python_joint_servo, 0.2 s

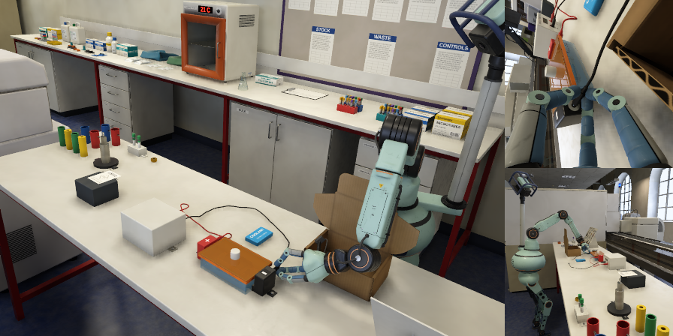R joints 10 49 97 -78 62 -24, 482 -307 933, -8 -87 -48, 18 46 -87, 6, tips 0 -22 145, 6 -1 147, -5 0 147. Torso joints 306. Base. Camera 1448 -126 1697, -87 -26 -41, -31 95 5
arm.servo_j([0.166, 0.859, 1.694, -1.369, 1.085, -0.424])
arm.gripper.move(0.006)
arm.move_thumb(0.000, -0.022, 0.145)
arm.move_index(0.006, -0.001, 0.147)
arm.move_middle(-0.005, 0.000, 0.147)
torso.move(0.306)
base.move(0.000, 0.000, 0.000)

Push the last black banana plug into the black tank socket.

arm.servo_j([0.170, 0.872, 1.659, -1.363, 1.086, -0.448])
arm.gripper.move(0.023)
arm.move_thumb(0.000, -0.005, 0.137)
arm.move_index(-0.023, -0.014, 0.124)
arm.move_middle(0.023, -0.013, 0.124)
